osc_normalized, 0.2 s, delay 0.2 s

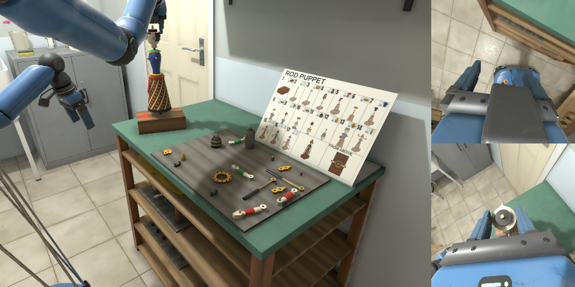R 729 140 404, 44 52 -73, 77 -64 1, 52. L 424 232 108, 25 -3 -97, -9 -100 0, 94. Base. Camera -120 -724 520, 74 50 -45, 56 -83 0

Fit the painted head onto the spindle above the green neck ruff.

[-0.002, -0.001, -0.032, 0.000, 0.000, 0.000, 0.12, 0.000, 0.000, 0.000, 0.000, 0.000, 0.000, -1.00, 0.000, 0.000, 0.000]
